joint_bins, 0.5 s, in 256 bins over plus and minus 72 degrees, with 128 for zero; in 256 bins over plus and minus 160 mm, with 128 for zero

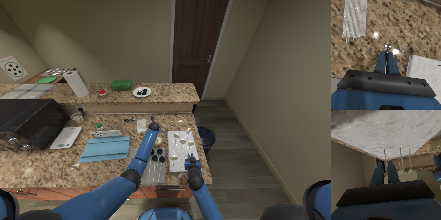R joints -18 -27 118 -33 -41 40, 443 -183 1016, 83 -11 -54, 12 99 -1, 15. L joints -18 24 72 -12 -68 -156, 671 71 999, 51 4 -86, 8 -100 0, 10. Torso joints 845. Base. Camera 111 -2 1776, 72 -1 -69, -2 -100 0

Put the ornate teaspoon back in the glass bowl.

128 128 128 128 128 128 42 128 127 126 128 130 129 76 128 128 128 128
